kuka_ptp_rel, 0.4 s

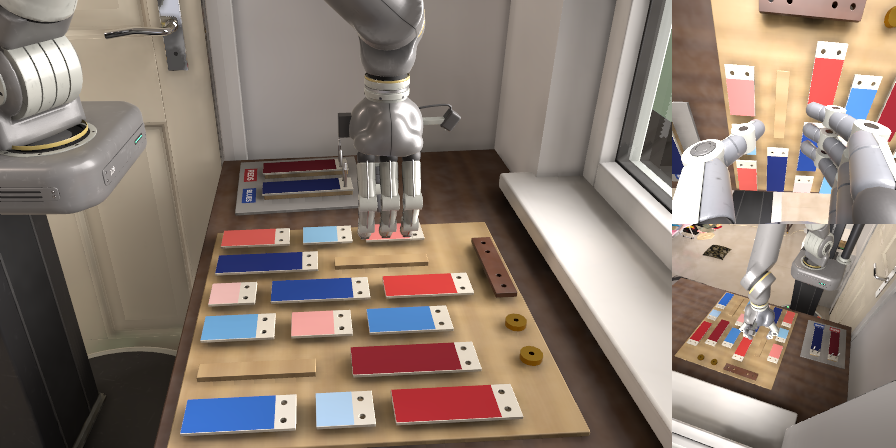R joints 29 30 26 106 -33 57 75, 576 -74 104, -1 -1 -100, 11 -99 0, 51, tips 0 -38 176, 30 37 178, 0 36 178, -30 36 178. Torso joints 652. Camera 549 -877 548, -5 86 -50, 100 4 -2

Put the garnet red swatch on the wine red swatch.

PTP_REL {A1 4.82, A2 5.68, A3 -2.60, A4 -9.82, A5 -1.71, A6 4.42, A7 -9.99}
GRIP(51.6)
